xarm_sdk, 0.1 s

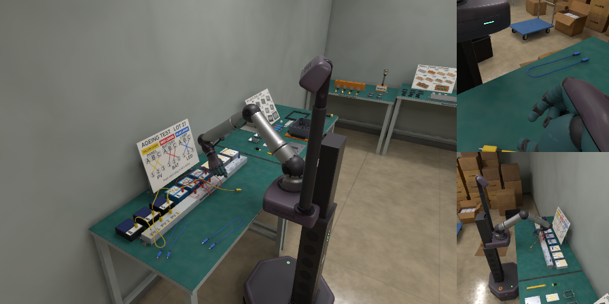R 451 2 127, -47 -27 -84, -55 83 5, 13, tips 15 27 124, 15 66 125, 7 44 74, -10 41 66, -21 39 60. Base. Camera -325 1211 1040, 47 -75 -47, -85 -53 0
arm.set_servo_cartesian([450.9, 1.6, 126.6, 176.7, -32.7, -144.5])
arm.set_gripper_position(111)
arm.move_thumb(15.3, 27.2, 124.4)
arm.move_index(15.2, 65.6, 125.2)
arm.move_middle(6.6, 43.9, 73.8)
arm.move_ring(-9.7, 40.6, 65.8)
arm.move_little(-21.4, 39.0, 59.7)
base.move(0.0, 0.0, 0.0)

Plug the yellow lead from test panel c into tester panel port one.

arm.set_servo_cartesian([438.0, -20.0, 73.7, 179.9, -37.0, -135.8])
arm.set_gripper_position(109)
arm.move_thumb(14.6, 26.9, 124.5)
arm.move_index(15.2, 65.4, 125.2)
arm.move_middle(6.5, 44.0, 73.1)
arm.move_ring(-9.5, 40.7, 65.2)
arm.move_little(-21.3, 39.0, 59.7)
base.move(0.1, 0.0, 0.0)
